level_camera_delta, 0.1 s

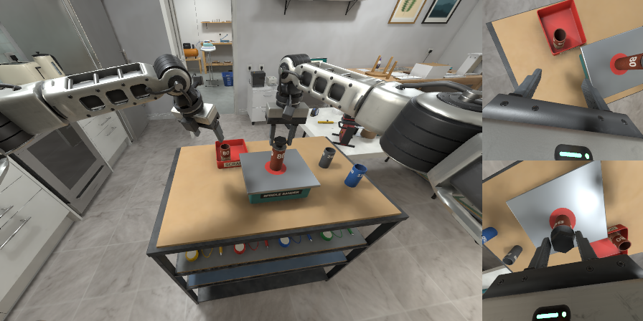R 129 290 443, 0 100 0, -100 0 -1, 48. L -103 267 443, 17 90 39, 92 0 -39, 78. Base. Head 11 40. Camera 513, 0 64 77, 100 0 0

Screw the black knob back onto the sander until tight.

R500500500500500500463 L500500500 B500500500
